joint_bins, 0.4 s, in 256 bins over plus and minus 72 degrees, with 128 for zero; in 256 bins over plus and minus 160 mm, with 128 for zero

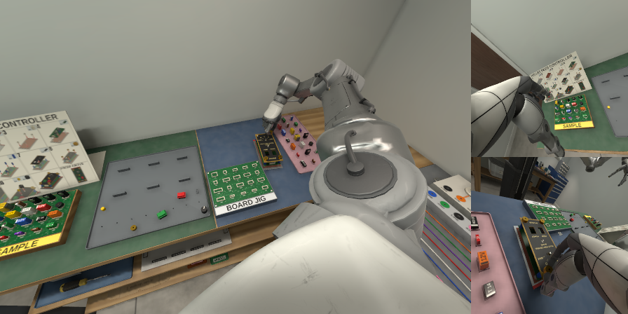R joints 63 73 -122 39 -9 86 33, 526 -617 65, 0 0 -100, -16 99 0, 5, tips 17 36 122, 19 66 123, 7 48 68, -11 46 60. L joints 52 73 -16 126 73 -100 54, 580 344 417, 0 0 -100, -100 0 0, 104, tips 9 10 133, 25 -112 135, 6 -113 135, -11 -113 131. Torso joints 822. Base. Head -39 48. Camera 117 -51 639, 51 -42 -75, -63 -77 0

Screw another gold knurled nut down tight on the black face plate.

128 128 128 129 128 127 128 0 128 128 128 128 128 128 128 128 128 128 128 128 128 128 128 128 128 128 128 255 128 128 128 128 128 128 128 128 128 128 128 128 128 128 128 128 128 128
